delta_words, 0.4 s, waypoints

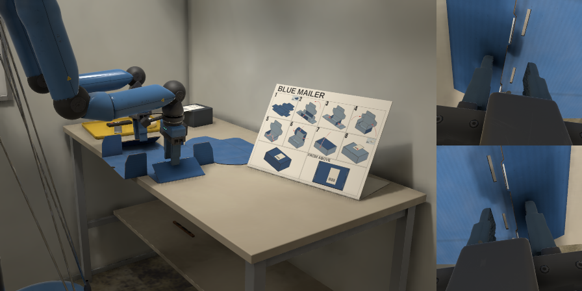R -152 522 1568, -6 99 13, 48 14 -87, 40. L -288 522 1813, 6 99 -12, 48 -14 -87, 40. Base. Camera 574, 0 29 96, 100 0 0

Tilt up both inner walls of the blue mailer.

R left 5 up 56 near 36 tipaway 0 close 1 L left 13 up 59 away 24 tipright 1 open 40 B500500500
